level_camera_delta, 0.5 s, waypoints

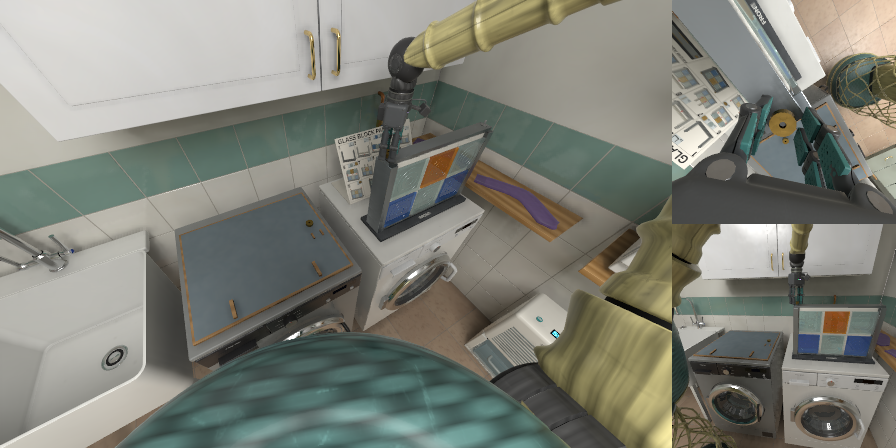R 164 366 629, 0 100 0, -37 0 -93, 41. Base. Head -8 48. Camera 1589, 0 75 67, 100 0 0

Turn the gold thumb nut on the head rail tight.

R500500500500379500500 B500500500 E500500
